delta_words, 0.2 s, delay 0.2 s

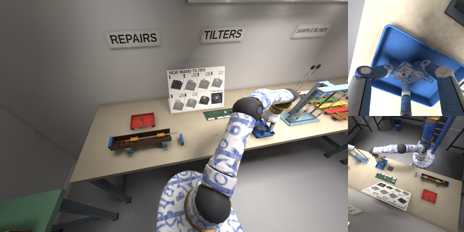R 557 590 468, 0 100 0, -15 0 99, 32, tips 0 -25 146, 21 11 146, -21 12 146. Base. Head -11 46. Camera 1460, 0 72 70, 100 0 0

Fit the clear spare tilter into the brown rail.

R up 30 close 15t500508497i487494494m513493494
